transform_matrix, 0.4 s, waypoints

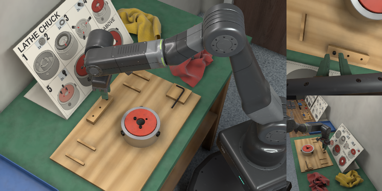R 515 -317 67, 0 1 -100, 56 83 0, 20. Camera 715 489 1147, -23 -55 -80, -92 39 -1
matrix: -0.830 0.557 -0.001 0.515 0.557 0.830 0.005 -0.317 0.004 0.004 -1.000 0.067; gripper: 0.020

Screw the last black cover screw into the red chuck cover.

matrix: -0.830 0.557 0.003 0.515 0.557 0.830 -0.005 -0.317 -0.005 -0.003 -1.000 0.045
